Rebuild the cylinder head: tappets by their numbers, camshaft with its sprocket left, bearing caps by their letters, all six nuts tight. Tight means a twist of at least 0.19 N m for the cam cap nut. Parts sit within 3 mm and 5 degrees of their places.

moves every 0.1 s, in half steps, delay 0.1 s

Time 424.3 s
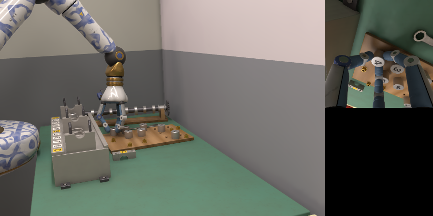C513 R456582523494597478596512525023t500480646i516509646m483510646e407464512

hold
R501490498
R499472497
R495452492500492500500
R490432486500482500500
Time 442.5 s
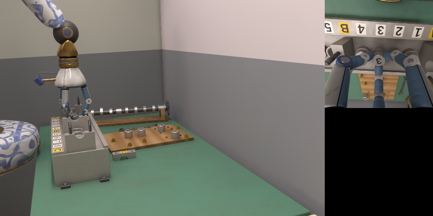C513 R429562497498600498515502599023t500480647i517510647m483510646e378441476

R500500500t500499500i501501500m499500500
Rt500498500i501501500m498501500
Rt500498500i502501500m498501500
Rt500497500i502501500m498502500
Rm499501500
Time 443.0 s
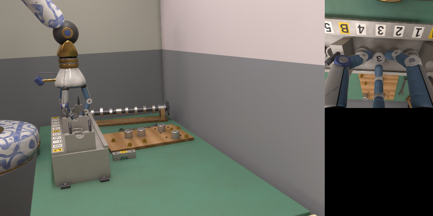C513 R429562497498600498515502599029t500477647i519511647m480511646e378441476

hold
hold
hold
hold
Rt500499500
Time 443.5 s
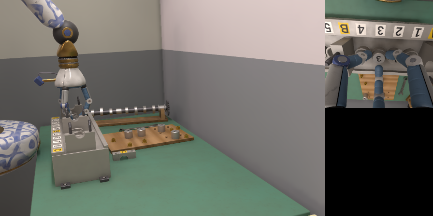C513 R429562497498600498515502599032t500476647i520512647m480512646e378441476

R506494502
R513486505
R529486513501500498500t500497500i503501500m498501500
R548496521501502498500
R568510531500504500500t500499500m498501500
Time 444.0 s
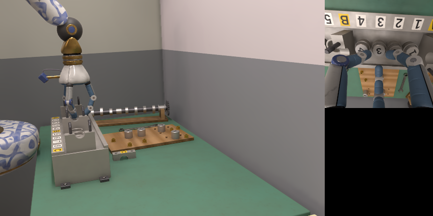C513 R434560499499600499515501599034t500474647i521513647m479512646e379441476

R583520536500504500500
R590526539503506499500
R591526541503506499500
R593526542501506498500
R593528542501508498500
